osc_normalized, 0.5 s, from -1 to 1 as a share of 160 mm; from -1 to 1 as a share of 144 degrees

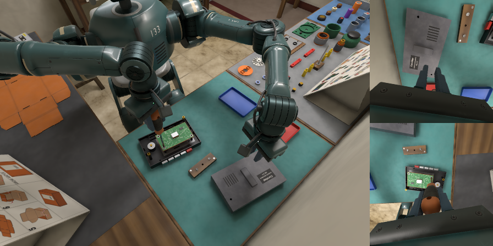R 412 -47 203, 1 1 -100, 44 -90 0, 32. L 580 190 111, 0 0 -100, -100 -7 0, 18. Base. Camera 756 -77 676, -53 18 -83, 39 92 -5

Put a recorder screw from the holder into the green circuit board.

[0.000, 0.016, -0.001, -0.004, -0.002, -0.414, 0.99, 0.000, 0.000, 0.000, 0.000, 0.000, 0.000, 0.67, 0.000, 0.000, 0.000]
